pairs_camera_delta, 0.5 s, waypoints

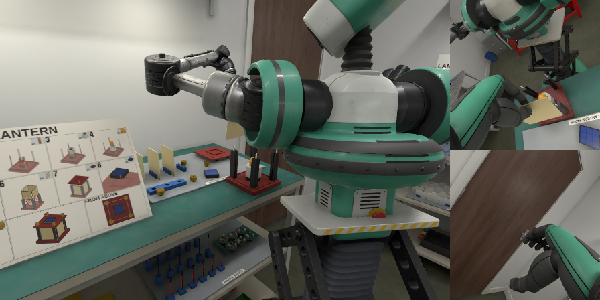R 588 -255 1155, -13 53 84, -10 -85 52, 71, tips 15 4 125, 21 90 125, 4 90 125, -12 90 122, -27 91 109. L 45 -138 941, -4 95 31, -79 -22 57, 0, tips 14 -43 124, 16 -54 125, 7 -45 63, -10 -43 56, -22 -42 51. Base. Camera 416, 4 -95 -30

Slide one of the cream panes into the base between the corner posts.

R: position x=+0 y=+0 z=+0 thumb thumb_x=+0 thumb_y=+1 thumb_z=+0 index index_x=+0 index_y=+0 index_z=+0 middle middle_x=+0 middle_y=+0 middle_z=+0 ring ring_x=+0 ring_y=-1 ring_z=+0 little little_x=+0 little_y=+2 little_z=+0 | L: position x=+34 y=+6 z=-7 rotation rx=-0.3 ry=+12.0 rz=+3.8 grip=+1 thumb thumb_x=+7 thumb_y=-23 thumb_z=-11 index index_x=+5 index_y=+24 index_z=-11 middle middle_x=+0 middle_y=+1 middle_z=+0 ring ring_x=+0 ring_y=+0 ring_z=+0 little little_x=+0 little_y=+0 little_z=+0
